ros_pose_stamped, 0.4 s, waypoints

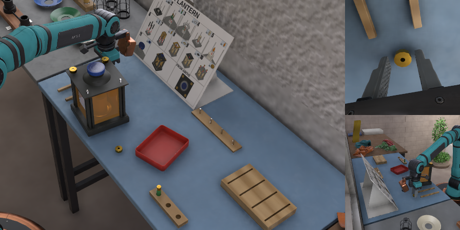R 771 -33 843, 0 0 -100, 39 92 0, 36. Base. Camera -427 -956 2105, 63 33 -70, 50 -86 4
pose: {position: {x: 0.7711, y: -0.0334, z: 0.8432}, orientation: {x: 0.201, y: 0.980, z: 0.000, w: 0.001}}
gripper: {position: 0.0361}
base: {forward: 0.0000, left: 0.0000, turn_left: 0.000}

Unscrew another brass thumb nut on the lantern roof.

pose: {position: {x: 0.7207, y: -0.0380, z: 0.9860}, orientation: {x: 0.427, y: 0.904, z: 0.000, w: 0.001}}
base: {forward: 0.0000, left: -0.0001, turn_left: 0.000}
